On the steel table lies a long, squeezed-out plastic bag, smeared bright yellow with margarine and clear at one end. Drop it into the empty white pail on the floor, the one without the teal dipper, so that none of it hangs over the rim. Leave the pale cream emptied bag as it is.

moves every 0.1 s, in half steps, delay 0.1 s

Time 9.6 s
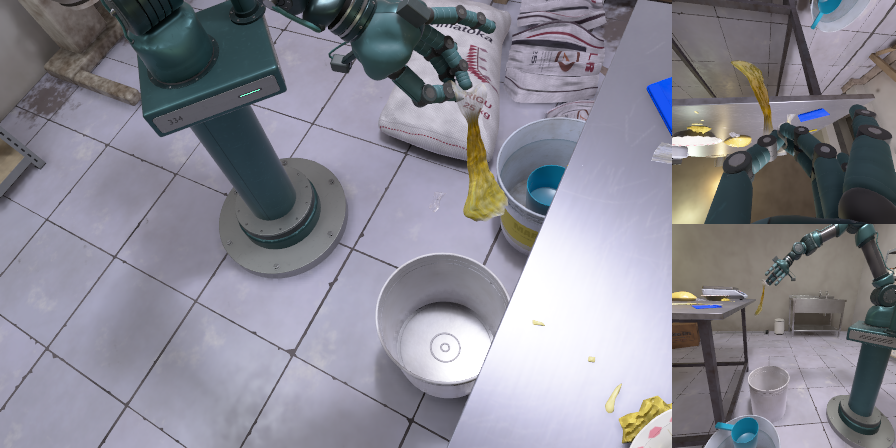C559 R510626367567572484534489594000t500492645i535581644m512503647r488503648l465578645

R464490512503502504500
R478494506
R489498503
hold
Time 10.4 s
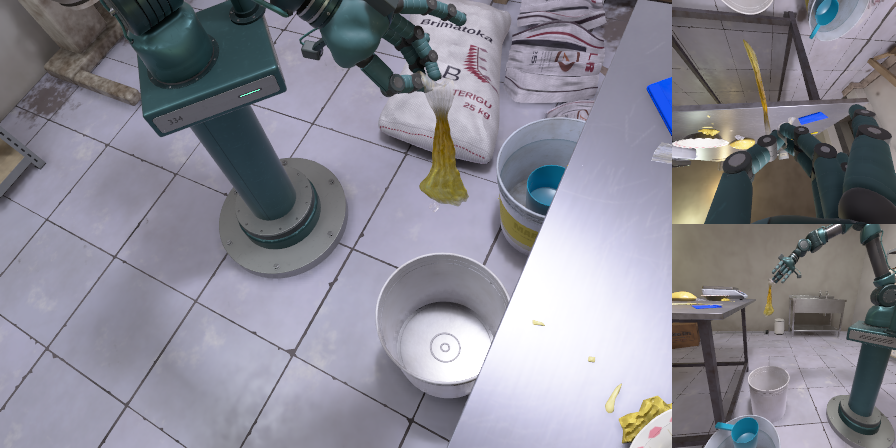C559 R502623369565574485535488593000t500492645i535580644m512502647r488503648l465578645

R499518493
R499534490501500503500
R499548486502502505500
R499568481501504510500
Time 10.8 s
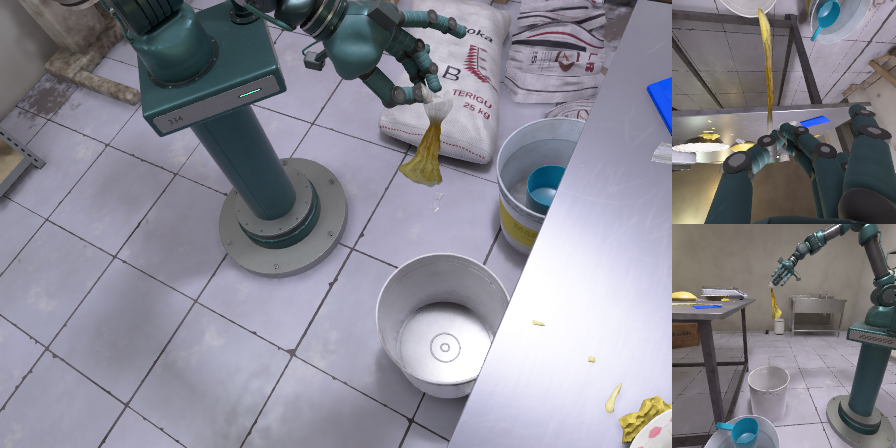C559 R502629367564575485535488593000t500492645i535580644m512502647r488503648l465578645

R500584479503506515500
R498596478506510519500
R498604478506510522500
R499604481505510523500
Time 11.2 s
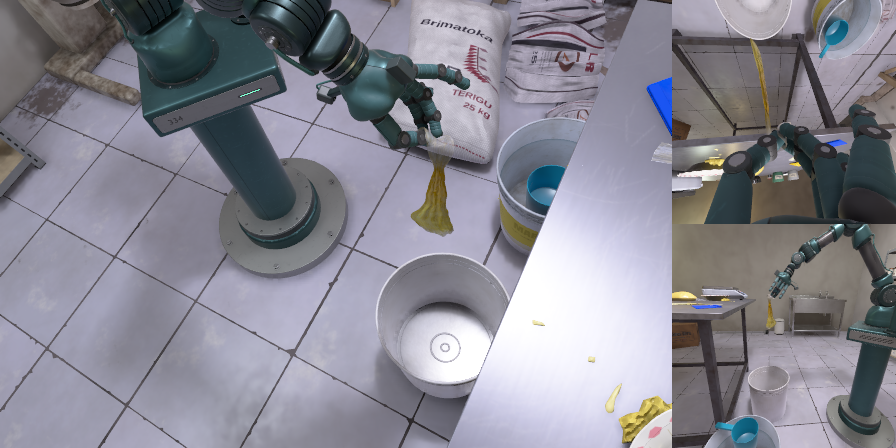C559 R501648363554583484542490590000t500492645i535580645m512502647r488503648l465578645

R501606482506512526500
R501606482506512526500
R500604484505510523500
R500606487506510522500
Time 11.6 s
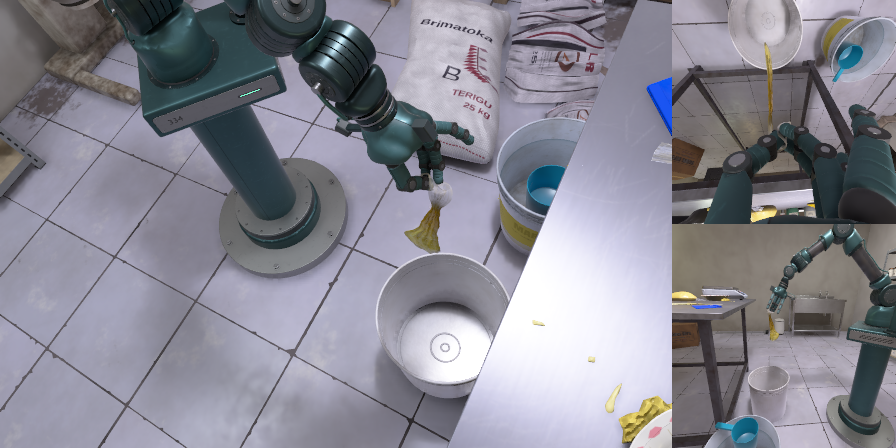C559 R501671359537592485550494586000t500492645i535580645m512502647r488503648l465578645

R500606487506510519500
R500606488504508518500
R500606491503506515500
R500606491502504513500
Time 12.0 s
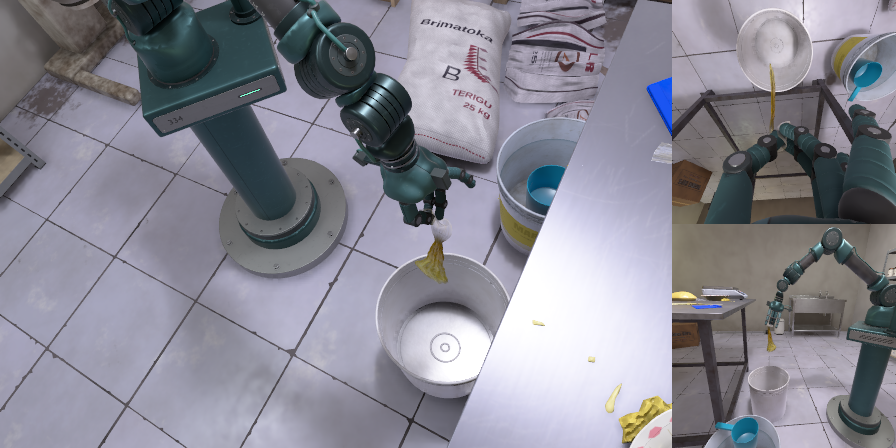C559 R501694356522597487556498583000t500492645i535580645m512502647r488503648l465578645

R500606491502504508500
R499606493
R498610495501502503500
R498608495
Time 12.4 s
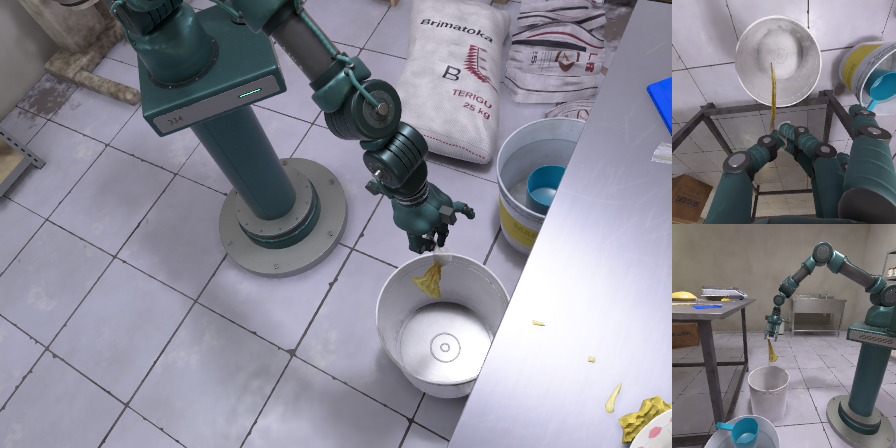C559 R501717355517598488558500582000t500492645i535580645m512502647r488503648l465578645

R499608497
R499606497
R501606498
R500608500
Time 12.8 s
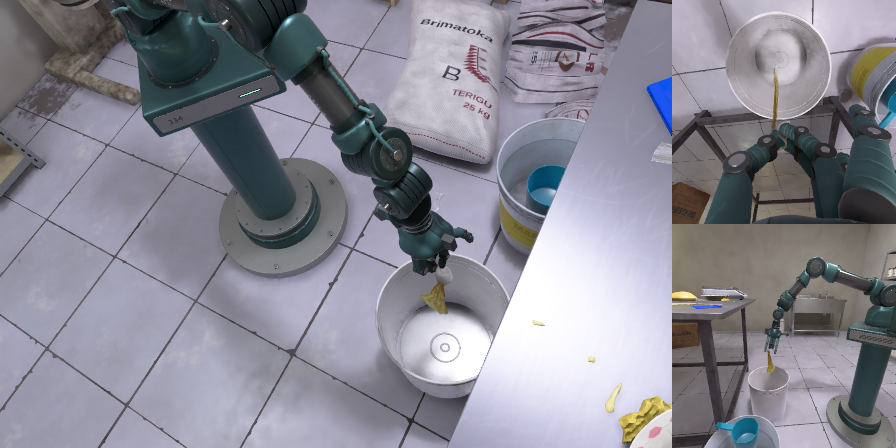C559 R501741354516598489558500581000t500492645i535580645m512502647r488503648l465578645

R500608500
R500606500
R500606500
R500598500
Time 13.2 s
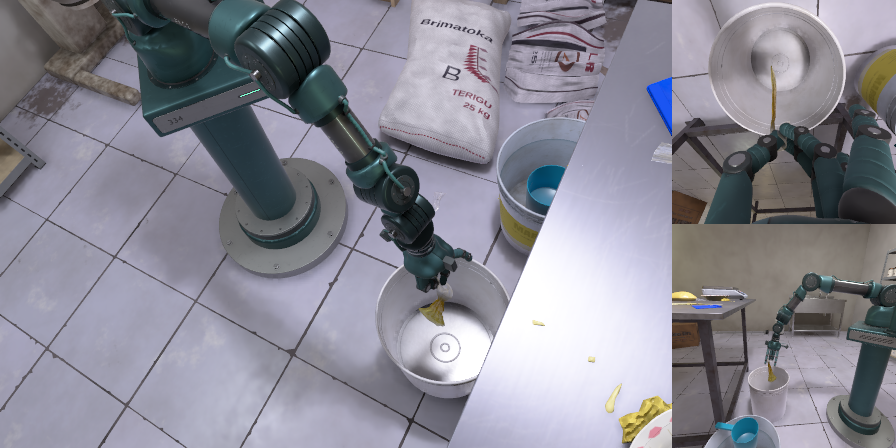C559 R501764354516598489558500581000t500492645i535580645m512502647r488503648l465578645

R499590502
R500578500
R500566500
R500552500
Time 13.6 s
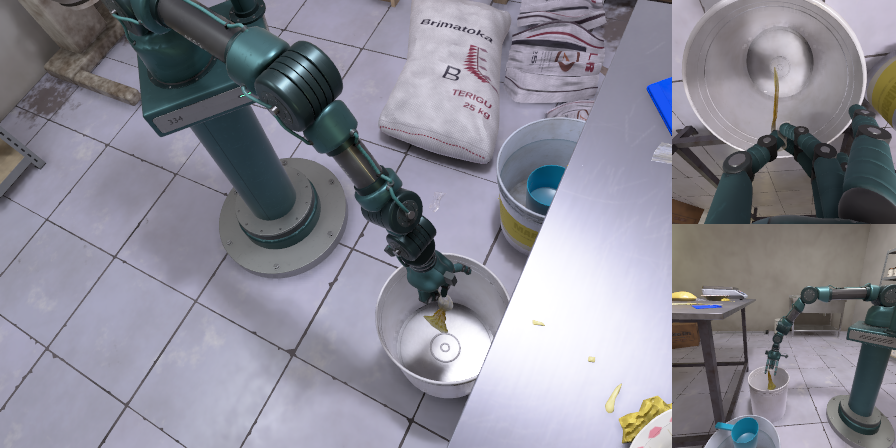C559 R501783354516598489558500581000t500492645i535580645m512502647r488503648l465578645

R500540500
R500528500
R500516500
hold
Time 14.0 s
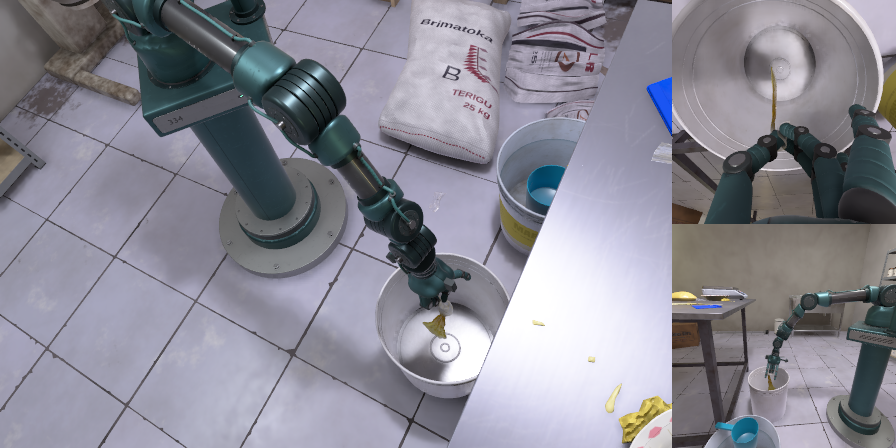C559 R501790354516598488558500581000t500492645i535580645m512502647r488503648l465578645

R500502500
hold
hold
hold
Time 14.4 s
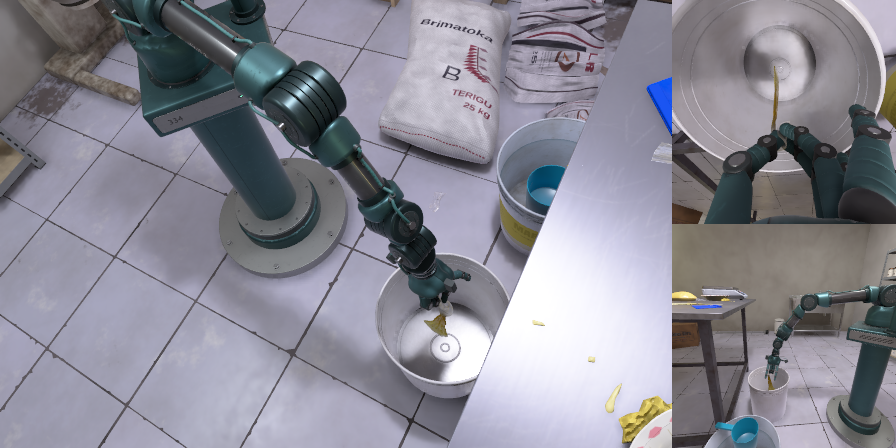C559 R501791354516598488558500581000t500492645i535580645m512502647r488503648l465578645

hold
R500498500t500516492m500487494r500486493
Rt500498500i500506496m500506501r500505500l500507496
R500496500t500467503i500513492m500530504r500529503l500516491
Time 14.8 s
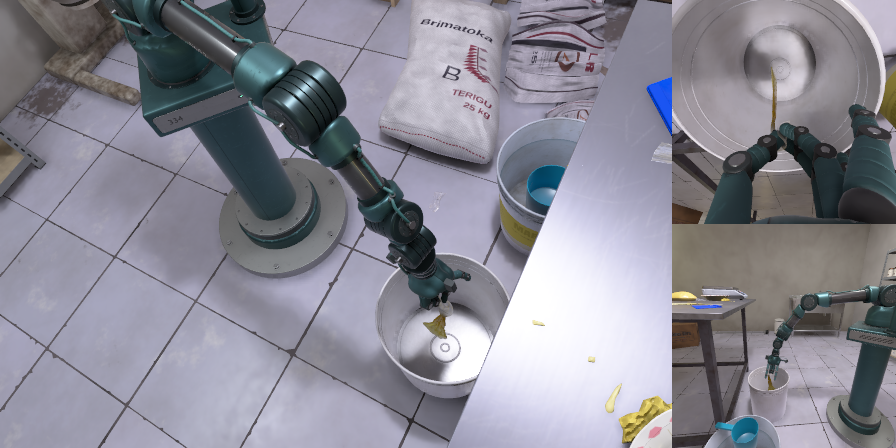C559 R501791354516598488558500581000t500492645i535580644m512503647r488503648l465578645

R500494500t500451501i500519487m500556500r500555499l500518489
R500490500t500453501l500514491
R500484500t500466498i500511491l500511492
R499470502t500475496i500506495m500515497r500515497l500508494
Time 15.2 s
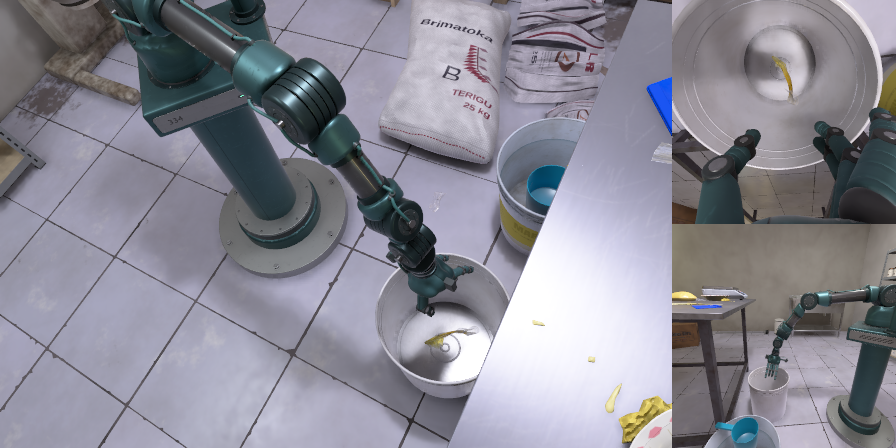C559 R501789354516598488558500581077t500455649i535598633m512551649r488551649l465596634

R496456503t500484496i500504497m500507498
R490438506
R482428508
R477424513t500498499
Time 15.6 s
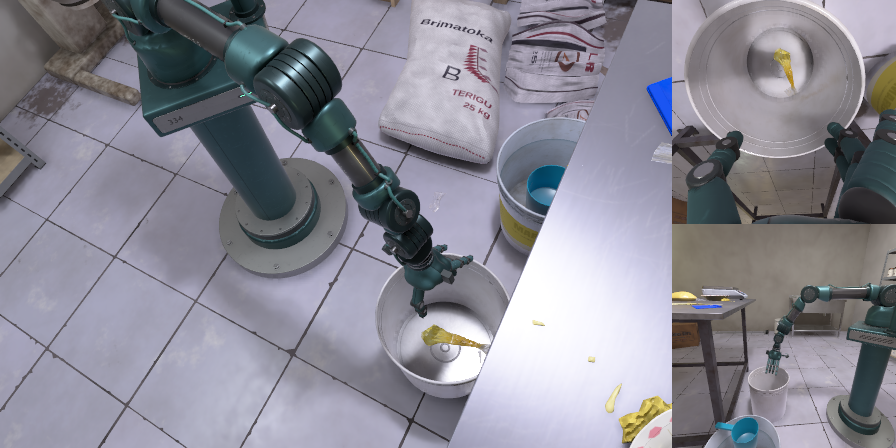C559 R499778355517598488558500581103t500439645i535603629m512560647r488560647l465603629

R470428518
R470442518
R474456513
R481472510
